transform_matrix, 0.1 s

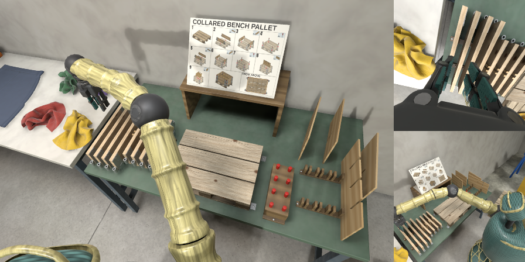R 930 50 269, -1 0 -100, -57 -82 1, 34. Base. Camera 13 -271 1062, 60 -8 -79, -27 -96 -11
matrix: 0.823 -0.568 -0.014 0.930 -0.568 -0.823 0.000 0.050 -0.012 0.008 -1.000 0.269; gripper: 0.034
base: 0.000 0.000 0.000

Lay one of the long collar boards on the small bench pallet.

matrix: 0.821 -0.571 -0.004 0.946 -0.571 -0.821 0.002 0.070 -0.004 0.001 -1.000 0.268
